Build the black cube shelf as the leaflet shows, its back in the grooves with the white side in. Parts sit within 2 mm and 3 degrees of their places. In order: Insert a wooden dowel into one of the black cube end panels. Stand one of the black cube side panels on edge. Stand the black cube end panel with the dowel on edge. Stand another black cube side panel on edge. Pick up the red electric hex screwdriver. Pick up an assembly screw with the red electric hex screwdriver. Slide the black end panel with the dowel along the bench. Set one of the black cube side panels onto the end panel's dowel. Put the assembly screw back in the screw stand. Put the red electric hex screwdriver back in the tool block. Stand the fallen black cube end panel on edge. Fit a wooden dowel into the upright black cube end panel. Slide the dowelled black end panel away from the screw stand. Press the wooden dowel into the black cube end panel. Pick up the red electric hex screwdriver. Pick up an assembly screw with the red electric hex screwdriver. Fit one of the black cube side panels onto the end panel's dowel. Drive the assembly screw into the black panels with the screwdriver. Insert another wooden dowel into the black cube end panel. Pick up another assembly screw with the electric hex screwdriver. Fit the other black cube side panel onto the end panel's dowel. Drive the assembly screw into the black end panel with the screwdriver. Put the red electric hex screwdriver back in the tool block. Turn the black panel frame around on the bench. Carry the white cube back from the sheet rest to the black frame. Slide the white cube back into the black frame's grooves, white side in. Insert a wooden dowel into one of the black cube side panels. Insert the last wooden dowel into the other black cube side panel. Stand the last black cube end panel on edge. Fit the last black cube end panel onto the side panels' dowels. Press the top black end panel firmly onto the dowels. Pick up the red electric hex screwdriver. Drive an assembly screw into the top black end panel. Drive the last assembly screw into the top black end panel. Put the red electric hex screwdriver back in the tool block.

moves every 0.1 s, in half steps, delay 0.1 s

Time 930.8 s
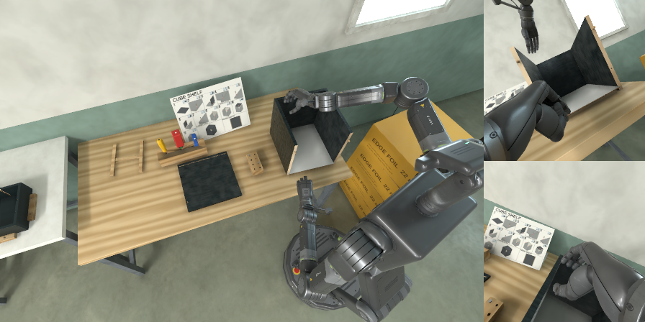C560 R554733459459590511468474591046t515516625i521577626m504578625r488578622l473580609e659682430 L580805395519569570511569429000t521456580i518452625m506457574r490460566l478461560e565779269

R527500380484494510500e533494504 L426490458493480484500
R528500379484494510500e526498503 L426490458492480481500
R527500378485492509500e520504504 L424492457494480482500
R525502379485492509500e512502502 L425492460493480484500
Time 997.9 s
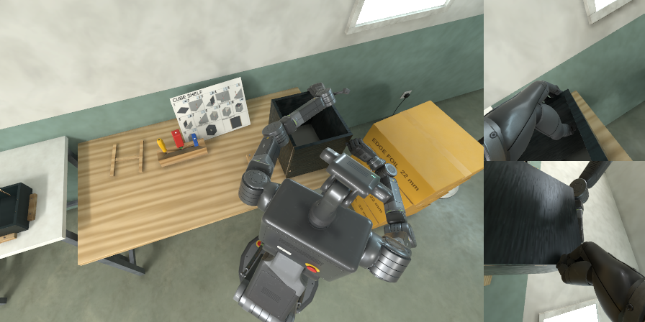C560 R631761433484510598413452491000t534568597i520542563m506540564r490538559l478537555e652759313 L600755499517594530519527406049t515484625i521420626m504422625r488422622l472420609e533726413

Rt496485518 Li500531492
Rt496484518 Lr500502500
hold
Rt496483519 Li499532491
hold
Rt496482519 Ll501511501
R500498497500500500500 L500496497500500500500r500501500l501510501
Rt497481519
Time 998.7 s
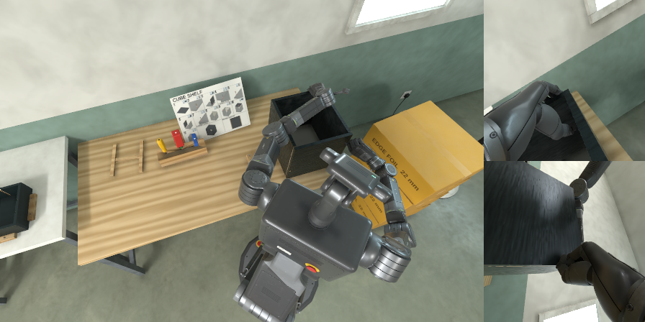C560 R631761433484510598413452490000t534567599i520542563m506540564r490538559l478537555e652759313 L600755499517594530520527406048t515484625i521420625m504422625r488422622l472420609e533726413

Lr500499500
Rt499485511 Li498523492m500502499r500498500l500495500
Li498523493m500501500l500496500
Rt500486510 Li499522493m500500499l501495499
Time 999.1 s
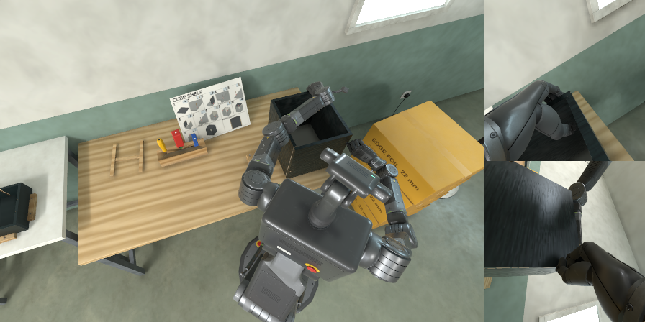C560 R631762432482510598413452489000t532563605i520542563m506540564r490538559l478537555e653758312 L598755501516594530520526406042t515484625i521427625m504428624r488422622l473426610e533726413

Rt501487510 Li499521494m500499500l500495499
Rt501487509 L511498483i499520494m500499501l499495499
Rt502488509 Li499520494m500498501
R499498507t502489508 Li500519495m500498501
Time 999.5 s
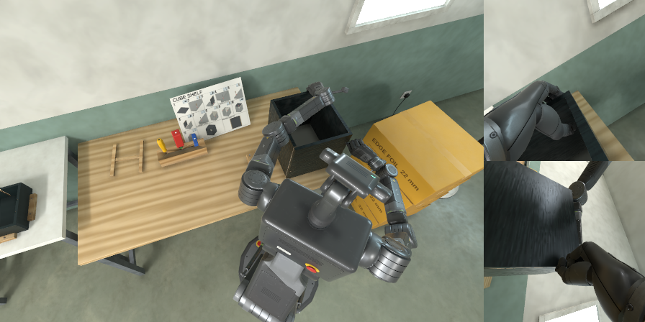C560 R631761432482510598413451489000t533562605i520542563m506540564r490538559l478537555e653758313 L598755501516594530521527406044t515484625i521425625m504425624r488421622l473420609e533726413

Rt502489508
Rt502490508 Li500519495m500498501
Rt502490507 Li499519495m500498500
Rt503491507 Li499518495
Lm500499500
R503500497 L509498492i500518496
R505500478t502492507 L505496504i500518496
R496500461t502493506 L491496508i500517496
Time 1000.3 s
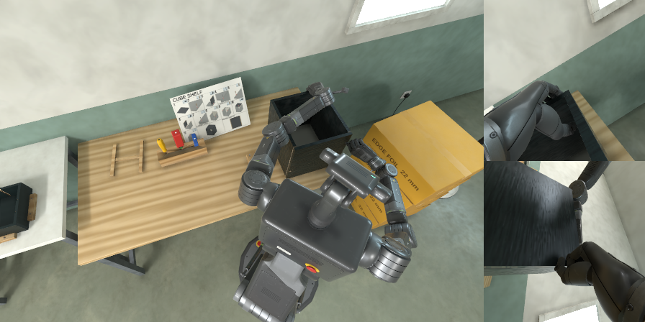C560 R631761432483510598413451490000t535562604i520542563m506540564r490538559l478537555e653758312 L598755500516594530521527406047t515484624i521424625m504422625r488421622l473419609e533726413

R465498451t500497502 L463498498499502502500i500513497
R431496452t499507494 L434498486499500502500i500507499
R406494460502502501500t498509493 L418498475i499503500
R397494468t498508493 L413498471496498502500i499500500
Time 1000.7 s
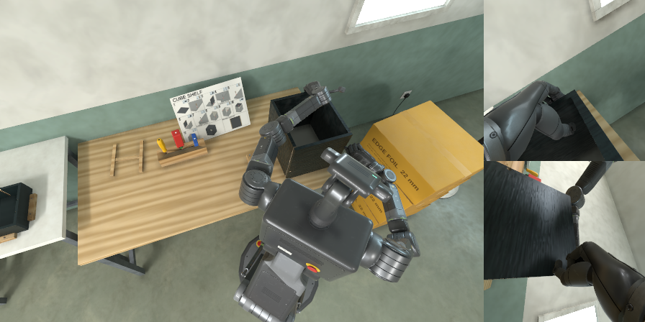C560 R628762426484510598413452491000t536556610i520542563m506540564r490538559l478537555e654762304 L595755502516594530520526406042t515484624i521434623m504422625r488421622l473419609e527728414

R399496472 L416500471i499498500
R402496472 L417500472495500503500i500496501
R403496471 L420500472496500502500i500495501e414512498
R401496469501502498500t500501499 L420498472496498502500i500493501
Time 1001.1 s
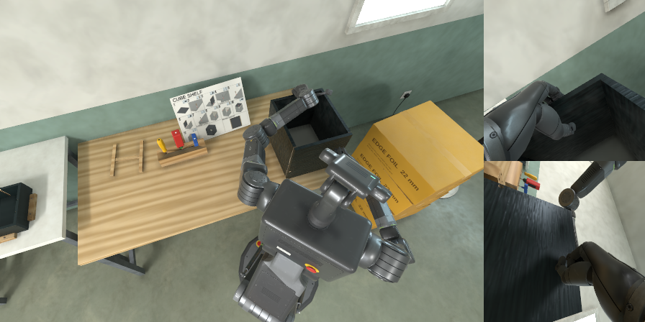C560 R606761419485510598413451491000t534564603i520542563m506540564r490538559l478537555e649767299 L576755496515595528520525405043t515484625i520431624m504422625r488421622l473419609e510734414

R400496471 L419498470496498502500i501493501
R402496472 L419498470
R405496475502500501500 L423498471497500503500i500497500
R414498479 L430498475496500502500
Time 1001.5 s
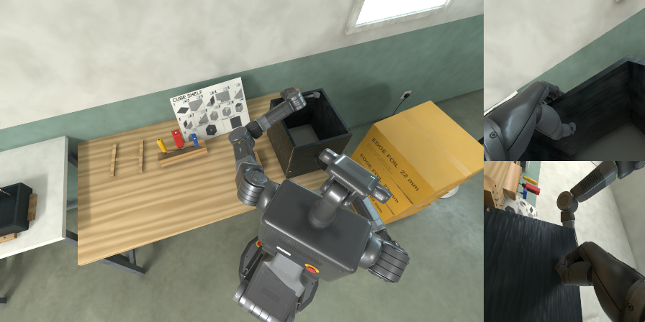C560 R587760414486509599413452492000t534564602i520542563m506540564r490538559l478537555e644771297 L561755490513596526521523405047t515484625i521423626m504422625r488421622l473419609e494735413

R426496487 L444496478496498502500
R443496495 L457498480
R456496498 L469498485499500502500
R470498499 L479498491499500502500
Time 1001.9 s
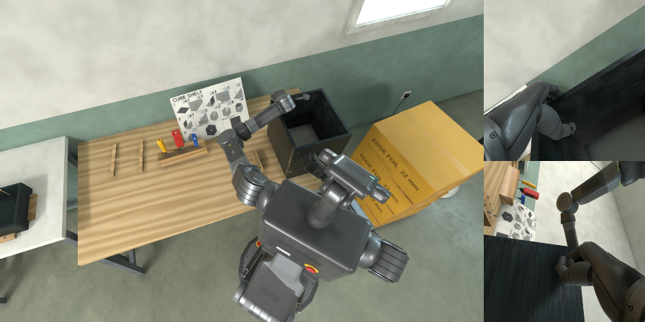C560 R572760411486509599413451492000t534564602i520542563m506540564r490538559l478537555e638774299 L549755486512596524522521405048t515484624i521422625m504422625r488421622l473419609e483735410

L489496494
R497498497
hold
hold
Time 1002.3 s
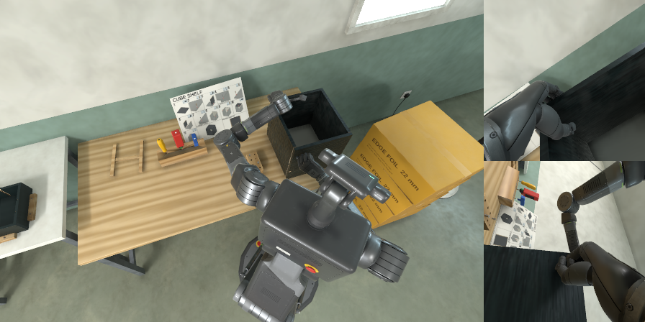C560 R568760411486509599413451492000t534564602i520542563m506540564r490538559l478537555e636774300 L546755485512597523521521405048t515484624i521422625m504422625r488421622l473419609e480735409

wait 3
R503500497 L504498498
hold
R503500497500502500500
hold
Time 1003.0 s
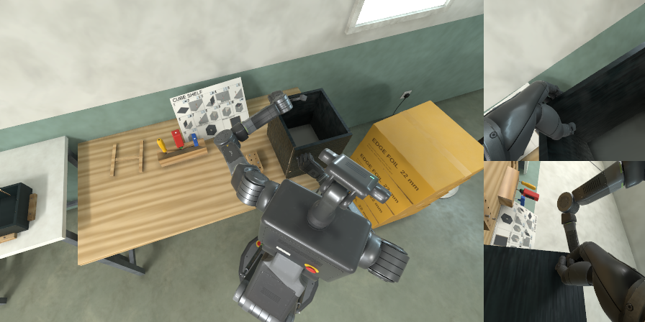C560 R568760411486509599413451492000t534564602i520542563m506540564r490538559l478537555e636774300 L546756485512597523521521404048t515484624i521422625m504422625r488421622l473419609e481735409

hold
hold
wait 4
R495496496 L502496494
R490494497 L502496491
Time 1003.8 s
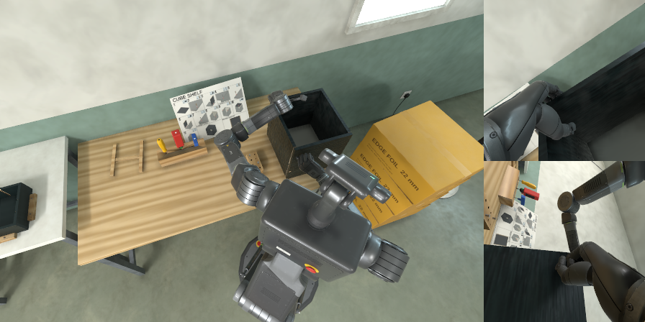C560 R568760411487509599413451493000t534564602i520542563m506540564r490538559l478537555e636774300 L546756485512597523521521405048t515484624i521422625m504422625r488421622l473419609e481735409

R489494504 L503496490
R492498509 L502498488
R496500512 L503498490
R496498512 L503498490
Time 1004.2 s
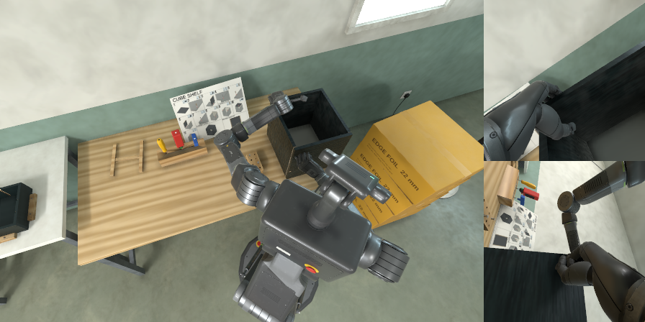C560 R567760412487509599413451493000t534565601i520542563m506540564r490538559l478537555e635774301 L547755484512596524521521405048t515484624i521421625m504422625r488421622l473419609e481735409

R496498515 L503498490
R496496515 L504498488i500504500
R496496515t500499503 L505498484i500505500
R496496515t500499504 L507498482i500507500m500504499l500503501e497496500
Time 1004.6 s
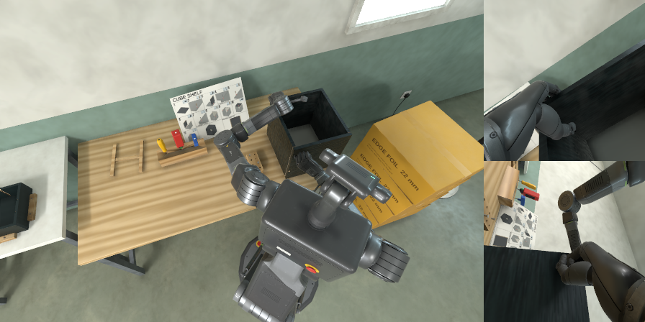C560 R566760413486509599413451492000t534567598i520542563m506540564r490538559l478537555e635774303 L547755483512596524521521405051t515484624i521418625m504419626r488420622l472417609e480735409

R496494517 L508498481r500503499
R496494520 L509498479i500510499m500506499l501505501
R494494523t500497508 L510498478i500511499m500507499r500505499l502507501
R493494525t500496509 L512498476i500513499m500509499l503508501
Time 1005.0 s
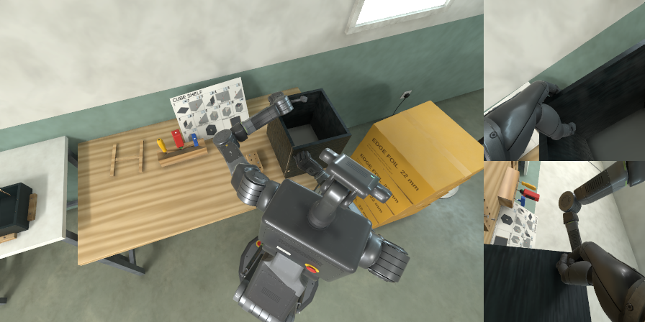C560 R566760414484509598413451491000t535568596i520542563m506540564r490538559l478537555e635774304 L547755483512597523521520404053t515484624i521415626m504417626r487418622l471415609e479734409

Rt499495510 Li500514499m500510498r500507499
Rt499494511 Li500516499m500511498l504509501
Rt499493512 Li499517499m500512498r500508499l504510501
R501494521502508501500t499492514 Li499518498m500513497r500509499
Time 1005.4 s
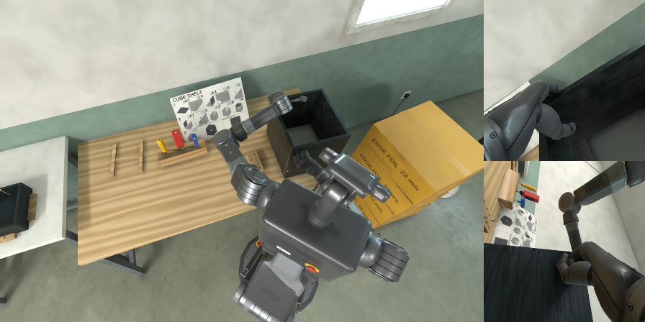C560 R565761415483509598413451489000t535569595i521542563m506540564r490538559l478537555e635773304 L546755483512597523521520404054t515484624i522415625m504417626r487417622l471416609e479734409

Rt498491515 Li499519498l504511501
Li499520498m501514497r500510499
Rt498489516 Li499521498l505511501
Rt498488516 Li499521497m500515496r500510499
Rt497487517 Li499521497r500510499
Rt497486517 Li499522496m500515496
Rt497485517 Li499522496
Rt497485518i500500499 Li499523496m500515496r501510498l505510500
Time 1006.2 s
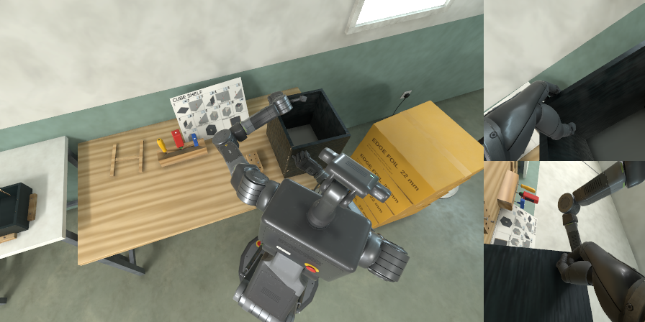C560 R565761414482509598414451489000t535569597i521543563m506540564r490538559l478537555e635773304 L546755483512597523521520404051t515484624i521419626m504420626r487420622l472419609e479734409

Rt496484518 L515500471
R501492527t496483518 Li499523496m500515496l506509500
R502492530 L517500470i499524495m500515495r500510498
R500492531t496482518 Lm500516495
Rt496481519 L519500469i499525495
R500492531t496480519
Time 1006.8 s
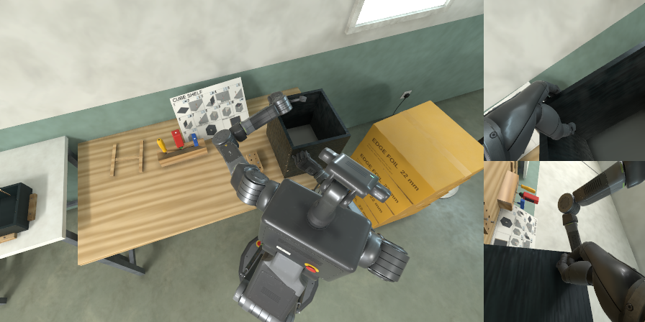C560 R564761414482509598414451488000t534569597i521543563m506540564r490538559l478537555e635773304 L546755483512596523521521404050t515484625i522419626m504420626r488421622l472420609e479734409

Rt496480520 Lm500516495
Rt496479520 L518500468i498526495l506508501
Rt496478520 Li498526494m500517494
Rt495477521 Li498527494
Ll507509500
Rt495476521 Li499528494
Li499528493m500518494
Rt495475521 Li499528493r499510498l507508500
Li499529493
Rt495475521
Rt495474522 Li498529493
Lm500518494
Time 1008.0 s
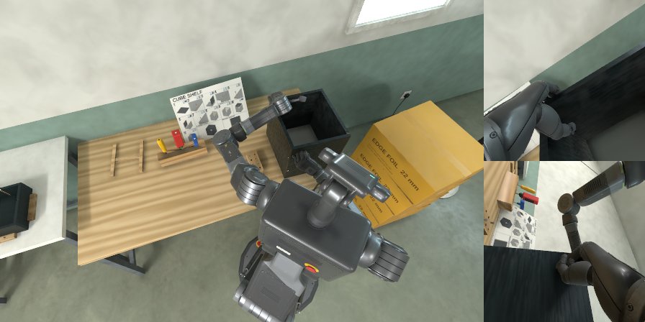C560 R564761414481509598414451488000t534567597i521543563m506540564r490538559l478537555e635773304 L546755483512596524521521405049t515484625i521420625m504421625r487421622l473420609e479734409

L519500469i498530492r501509498
R506494525 L517500475i499530492
R507494516t495474522 L515500484
R512494507t495474521 L513500490
R516494503i500499500 L511500496
R518496499t496475517i500499501 L508500499r500504499l504503499
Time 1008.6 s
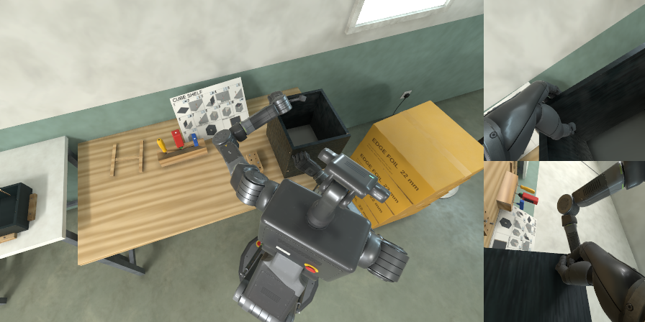C560 R564760413482509598414451489000t533565602i521543563m506540564r490538559l478537555e635774303 L546755484512596523521520404044t515484625i520425625m504425624r487426621l476424609e479734409

R517498495t497478515 L507498503i500522493m501510496r500501500l503502499
R514500496t498482512 L505498504i500519495m501506498r500494501l498496500
R509500495t499484510 L505498504i500515496m500503499r500492502l496494501
R507498498t500492506 Li500511497m500499500l496494500
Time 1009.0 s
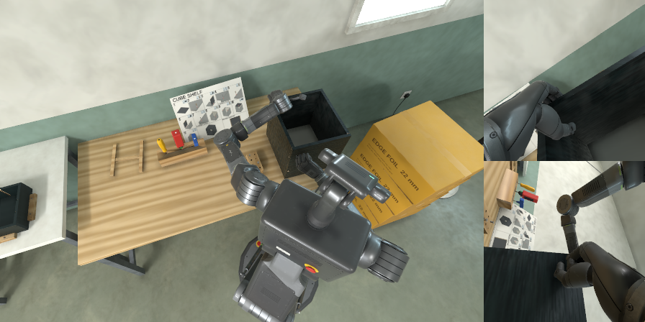C560 R566760411484509598413451491000t530553611i521542563m506540564r490538559l478537555e636774300 L546755486512596524522521405037t515484625i520433623m504433622r488429620l478427609e481734409

Rt501497503 Li501507498m500496501l497496500
Rt502501500 Li501504499m500490503
Rt502498500 Li501501500m500490503
Rt503500499 Li501499500m500492502l500499500
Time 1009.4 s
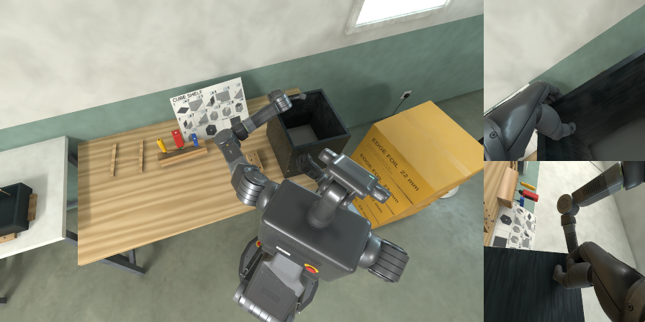C560 R567760410486509599413451492000t531548615i521542564m506540564r490538559l478537555e636774300 L545755487511596524522521405037t515484625i520435623m504429623r488422622l473420609e481734410

Rt503507496 Li501498501
Rt504509495 Li500497501
Rt502512492 Li500496501
Rt500511492 Li500495500
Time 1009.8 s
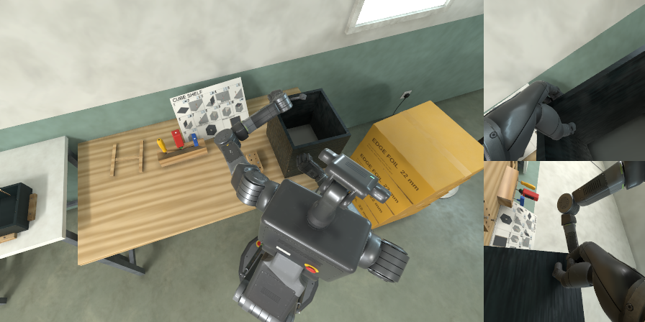C560 R567760411486509599413451492000t534553612i521542564m506540564r490538559l478537555e635774300 L546755487512596524522521405044t515484624i521430625m504422625r488422622l472419610e481734410

Rt499509492 Li500495500
Li500495500
hold
hold
